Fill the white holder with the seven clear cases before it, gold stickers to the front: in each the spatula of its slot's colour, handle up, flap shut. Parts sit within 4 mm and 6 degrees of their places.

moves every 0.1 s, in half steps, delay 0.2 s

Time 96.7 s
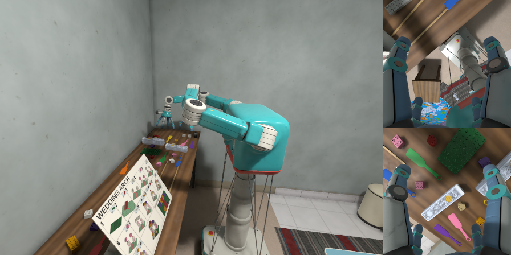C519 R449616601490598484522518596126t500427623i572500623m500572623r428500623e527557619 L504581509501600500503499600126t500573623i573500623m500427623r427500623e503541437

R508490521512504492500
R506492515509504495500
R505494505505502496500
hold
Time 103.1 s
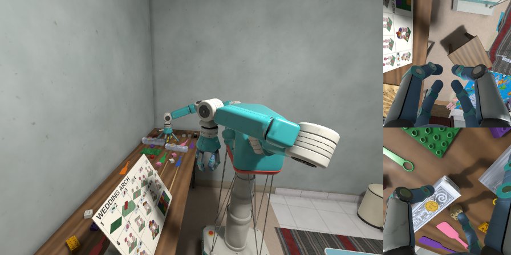C519 R453655608500600501527499596054t500466623i596500608m500533623r404500608e521576612 L516581393500600500565500576023t500518623i518500623m500482623r482500623e575538351

R500524500
hold
R502498499
hold
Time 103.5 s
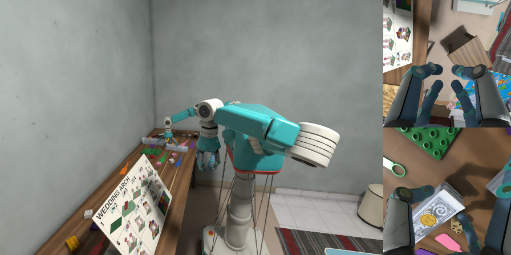C519 R453663608500600501527499596054t500466623i596500608m500533623r404500608e520582610 L516581393500600500565500576023t500518623i518500623m500482623r482500623e575538351

Rt500501500m500498500
Rt500505500m500495500
hold
Rt500505500m500495500
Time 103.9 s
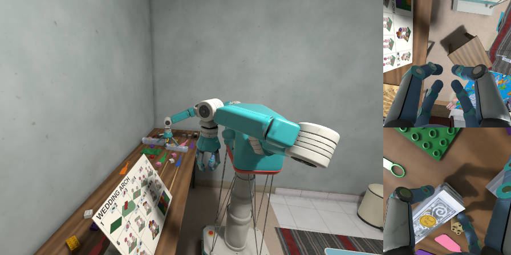C519 R453663608500600501527499596053t500466623i596500608m500533623r404500608e520582610 L516581393500600500565500576023t500518623i518500623m500482623r482500623e575538351

Rt500505500m500495500
Rt500505500m500495500
Rt500501499m500498499
Rt500500499i499500501r501500501
hold
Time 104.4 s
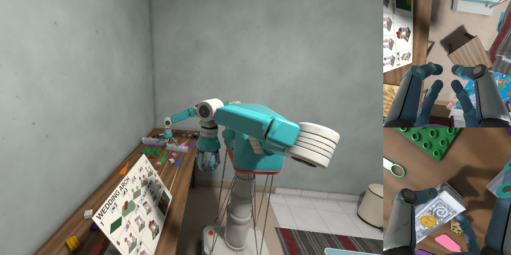C519 R453663608500600501527499596043t500472623i596500609m500528624r404500609e520582610 L516581393500600500565500576023t500518623i518500623m500482623r482500623e575538351

R504480499
R506458498t500501500i499500501r501500501
R508428498
R514404496m500499500
R523390494499500502500
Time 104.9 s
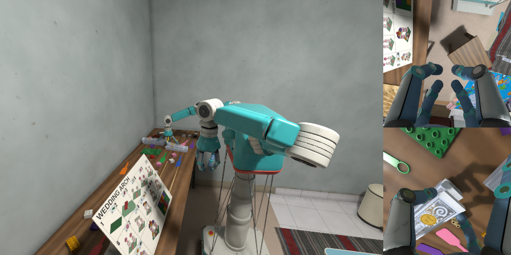C519 R454657608500600501527499596043t500471623i595500609m500528623r405500609e521579612 L516581393500600500565500576023t500518623i518500623m500482623r482500623e575538351

R533388491499500504500
R541390491502500506500
R544390488502500506500
R544392486502500506500
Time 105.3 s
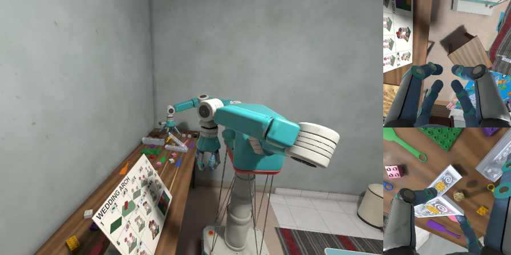C519 R459634607497600501527500596043t500471623i595500610m500528623r405500610e528565620 L516581393500600500565500576023t500518623i518500623m500482623r482500623e575538351

R544396486502502506500
R529410476502516508500e530452511
R507430459505536511500
R487452445507552511500
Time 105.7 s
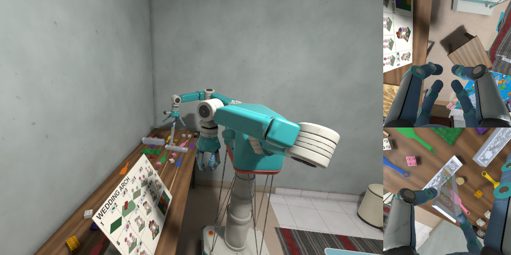C519 R468612604491600503529500596043t500471623i595500610m500528623r405500610e539553628 L517581393500600500565500576023t500518623i518500623m500482623r482500623e575538351

R475466440508560512500
R476476449505554511500
R481482462505540509500
R490490478504524505500
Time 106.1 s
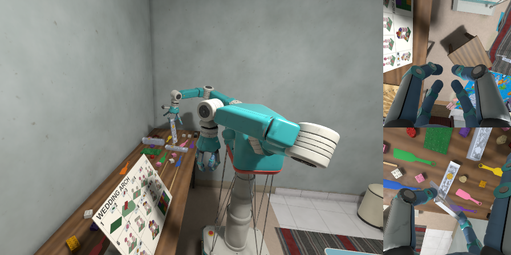C519 R464602592485598513563499578043t500471623i595500610m500528623r405500610e535547624 L516581393500600500565500576023t500518623i518500623m500482623r482500623e575538351

hold
hold
hold
hold
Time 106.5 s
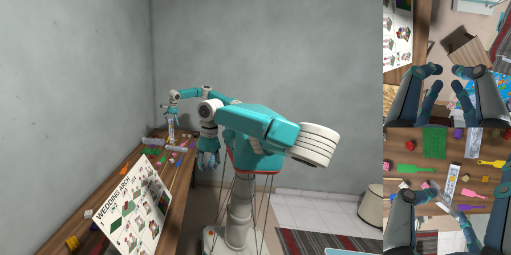C519 R462601588485597517574500568043t500471623i595500610m500528623r405500610e531546620 L516581393500600500565500576023t500518623i518500623m500482623r482500623e575538351

B500500501
B500500508
B500500519
R501496498 L504498499 B500500532
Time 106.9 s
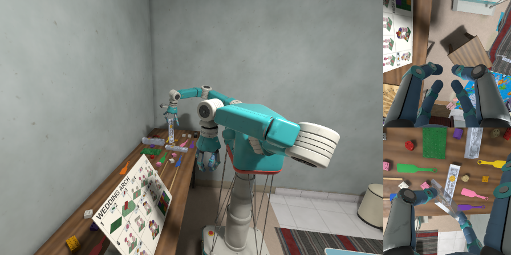C519 R462601588485597517573500568043t500471623i595500610m500528623r405500610e531546620 L517581393500600500564500576023t500518623i518500623m500482623r482500623e575538351

B500501543
B500503552
R498498499 B500504561
L502498499 B500505568
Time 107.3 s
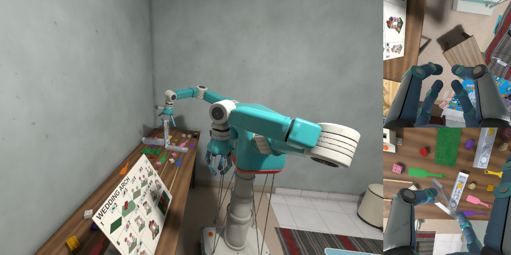C519 R453600576483597515566500575043t500471623i595500610m500528623r405500610e520546615 L527581387499600500557500582023t500518623i518500623m500482623r482500623e587538351

R499498498 B500507573
L502498499 B500509575
B501512576
B501514576
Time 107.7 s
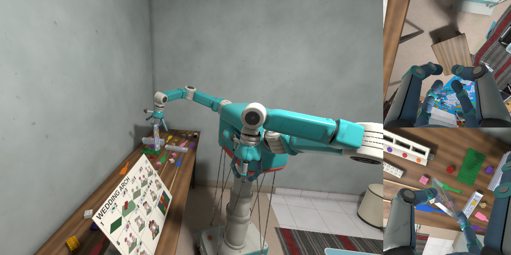C519 R439600548480597511550500587043t500471623i595500610m500528623r405500610e498546601 L550581378500600500539500592023t500518623i518500623m500482623r482500623e615538355

R501498498 B502516572
B503518568
B503520561
B503522548
